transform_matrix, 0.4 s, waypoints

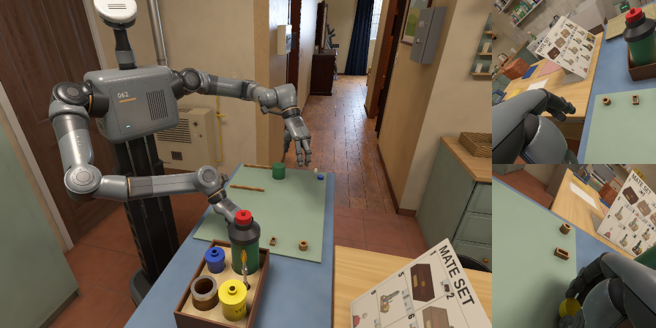R 561 58 39, 4 1 -100, 98 19 4, 21, tips 16 26 124, 25 64 124, 6 64 124, -14 42 56. L 580 323 243, 0 0 -100, -94 34 0, 96, tips 17 13 122, 29 -106 124, 6 -107 124, -13 -41 66. Base. Camera 1106 -380 663, -66 59 -46, 68 73 -4
right matrix: -0.186 0.982 0.038 0.561 0.983 0.186 0.007 0.058 0.000 0.039 -0.999 0.039; gripper: 0.021; thumb: 0.016 0.026 0.124; index: 0.025 0.064 0.124; middle: 0.006 0.064 0.124; ring: -0.014 0.042 0.056
left matrix: -0.345 -0.939 -0.003 0.580 -0.939 0.345 0.004 0.323 -0.003 0.004 -1.000 0.243; gripper: 0.096; thumb: 0.017 0.013 0.122; index: 0.029 -0.106 0.124; middle: 0.006 -0.107 0.124; ring: -0.013 -0.041 0.066
base: 0.000 0.000 0.000

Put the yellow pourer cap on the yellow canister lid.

right matrix: -0.192 0.981 0.037 0.561 0.981 0.192 0.007 0.058 0.000 0.037 -0.999 0.119; gripper: 0.007; thumb: 0.018 0.047 0.118; index: 0.024 0.054 0.122; middle: 0.006 0.054 0.120; ring: -0.013 0.042 0.056
left matrix: -0.345 -0.939 -0.002 0.580 -0.939 0.345 0.004 0.323 -0.003 0.004 -1.000 0.243; thumb: 0.016 0.013 0.122
